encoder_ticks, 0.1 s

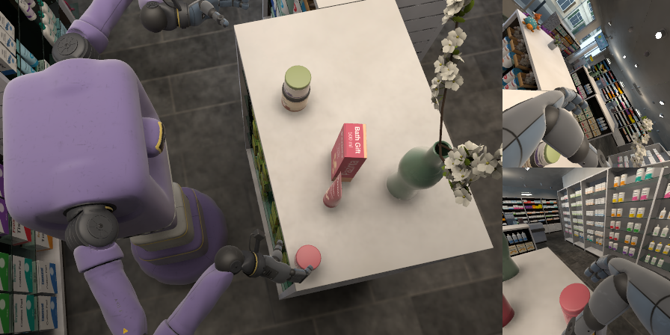R joints 49 78 -47 122 -141 68 -61, 498 -402 137, 56 36 -75, 54 -84 0, 83, tips 17 -11 104, 26 92 107, 7 92 107. L joints 97 54 -65 135 -148 85 -2, 471 187 408, 77 -63 9, -62 -73 28, 83, tips 17 11 104, 26 -92 107, 7 -92 107. Torso joints 715. Camera 386 -513 1266, 5 32 -95, 98 -21 -2
2606,2936,1516,3441,441,2826,1359,83,17,-11,104,26,92,107,7,92,107,3147,2657,1307,3582,369,3011,2024,83,17,11,104,26,-92,107,7,-92,107,715

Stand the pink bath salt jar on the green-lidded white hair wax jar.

2594,2960,1518,3423,439,2816,1375,83,17,-11,104,26,92,107,7,92,107,3146,2657,1307,3581,369,3010,2024,83,17,11,104,26,-92,107,7,-92,107,715
